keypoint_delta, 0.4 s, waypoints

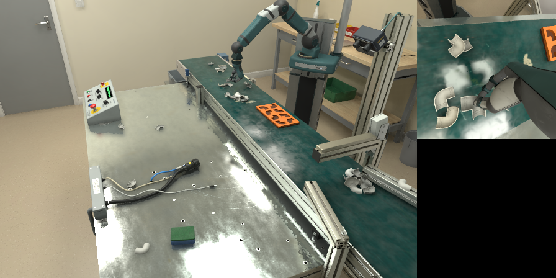R 158 804 2010, -50 80 35, 65 60 -46, 0, tips 20 33 125, 21 46 120, 5 40 64. Base. Camera 1774, 0 53 85, 100 0 0

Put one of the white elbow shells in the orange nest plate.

R507500484504500505502500504t500502499i500497499m500500500
